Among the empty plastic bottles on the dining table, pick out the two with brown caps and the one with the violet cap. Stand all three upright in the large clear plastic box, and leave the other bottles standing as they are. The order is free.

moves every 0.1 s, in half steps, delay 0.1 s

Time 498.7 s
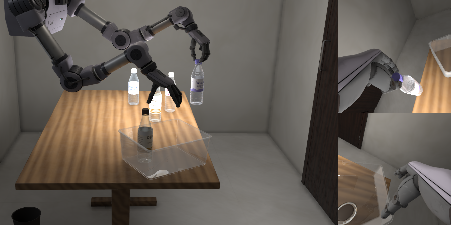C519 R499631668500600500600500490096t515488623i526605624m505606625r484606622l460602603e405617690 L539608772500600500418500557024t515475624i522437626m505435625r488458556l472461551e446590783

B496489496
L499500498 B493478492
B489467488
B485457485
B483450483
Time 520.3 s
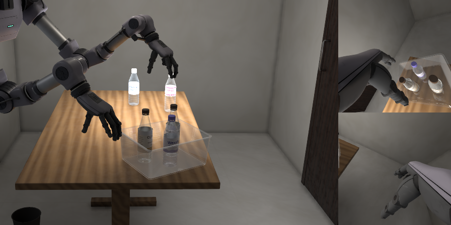C519 R450631581500600500596500473096t515488623i526605624m505606625r484606622l460602603e362617619 L495611704500600500413500549096t515512623i526395625m505394625r489460566l473463559e408605722

done
